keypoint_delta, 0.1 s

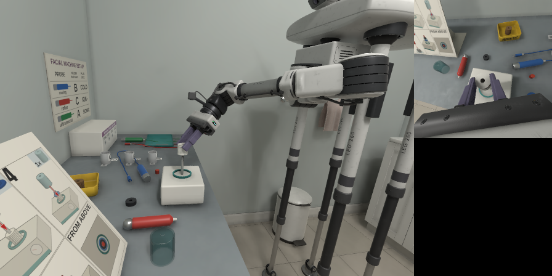R -64 194 615, -59 71 -38, -54 0 84, 30. Base. Camera 367, 1 26 96, 100 -5 0

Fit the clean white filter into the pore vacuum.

R500506500484500525516500475 B500500500
